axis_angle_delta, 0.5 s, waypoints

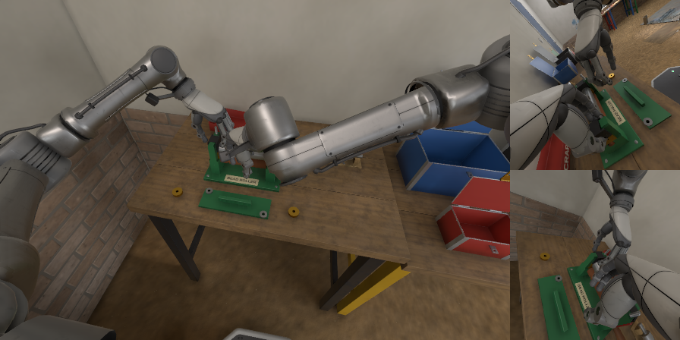R 528 118 142, 1 0 -100, 81 59 1, 42, tips 14 22 134, 26 80 135, 7 79 135, -11 44 71. L 626 221 135, 0 0 -100, 5 100 0, 40, tips 14 -23 134, 24 -79 135, 7 -79 135, -11 -79 132. Base. Head 9 47. Camera 134 15 574, 66 11 -74, 16 -99 0

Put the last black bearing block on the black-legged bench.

right position: 5.5 -4.3 3.8; rotation: -0.02 0.02 1.00 31.5; gripper: 4.2; thumb: 0.0 -0.1 0.0; index: 0.0 0.0 0.0; middle: 0.0 0.0 0.0; ring: 0.0 0.0 0.0
left position: 0.0 0.0 -0.2; rotation: 0.08 -0.98 -0.15 0.1; gripper: 1.2; thumb: 0.1 -0.9 -0.1; index: 0.0 0.9 0.0; middle: 0.0 0.8 0.0; ring: 0.0 1.1 0.0
base: 0.0 0.0 0.0
